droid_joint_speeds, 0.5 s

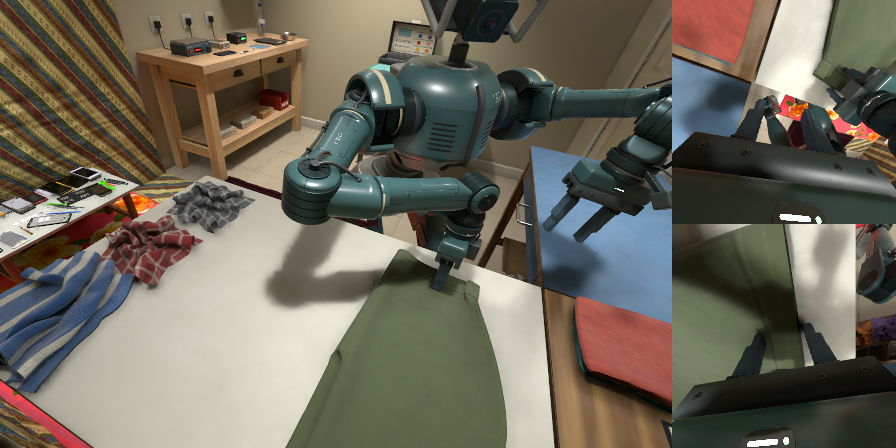R joints 85 42 -95 129 -101 89 46, 338 -137 775, 5 -6 -100, -66 75 -7, 54. L joints 109 25 -94 97 116 -85 38, 416 31 935, -10 -16 -98, -54 -82 19, 50. Torso joints 254. Base. Camera 687 -544 1275, -72 31 -62, 34 94 7

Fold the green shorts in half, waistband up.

[0.00, 0.01, 0.00, -0.01, -0.01, 0.01, -0.01, 0.59, 0.00, 0.00, 0.00, 0.00, 0.00, 0.00, 0.00, 0.54, 0.000, 0.000, 0.000, 0.000]
